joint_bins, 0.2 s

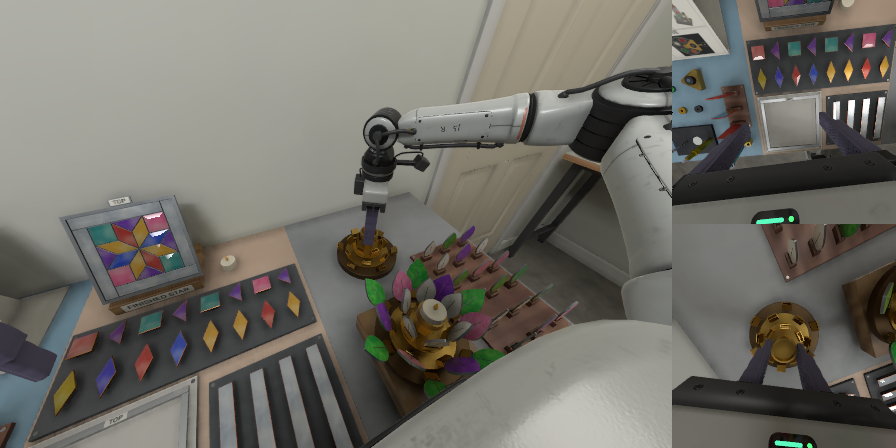R joints 113 52 -119 97 -77 78 166, 482 -299 80, 0 0 -100, -80 59 0, 44. L joints 119 63 -93 120 -66 104 -121, 350 270 219, 0 0 -100, 0 -100 0, 128. Torso joints 307. Base. Camera 145 -37 476, 67 -33 -66, -44 -90 0

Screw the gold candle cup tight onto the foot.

128 128 128 128 128 128 128 118 128 128 128 128 128 128 128 255 128 128 128 128
